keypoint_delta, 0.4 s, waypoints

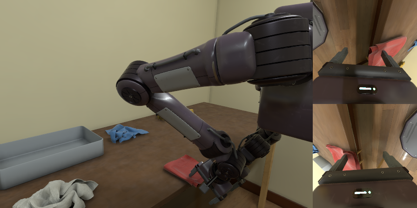R 250 482 718, -54 80 27, 56 58 -59, 110. L 177 479 652, -24 80 55, -57 -57 59, 104. Base. Camera 1271, 0 25 97, 100 -2 0

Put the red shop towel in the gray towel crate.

R485483515534534466468467535 L487485514526527472473473527
